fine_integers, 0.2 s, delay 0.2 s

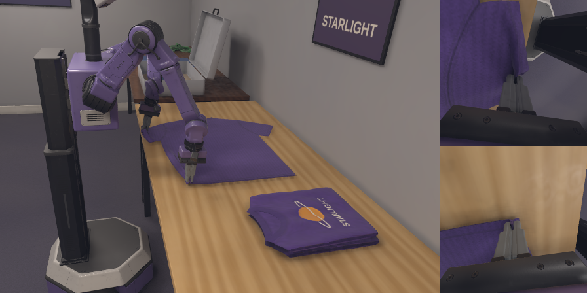R 368 -399 827, -9 0 -100, -100 0 9, 4. L 256 98 835, -22 1 -97, -97 0 22, 4. Base. Camera 118 -1516 1494, 28 86 -42, 96 -28 6
36837,-39888,82659,21742,-21742,-1050,378,25587,9814,83459,21036,-21080,-2495,356,0,0,0

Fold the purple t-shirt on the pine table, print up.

33258,-39931,82654,21410,-21407,-1687,397,22090,9809,83409,20176,-20229,-3844,370,-8,0,4
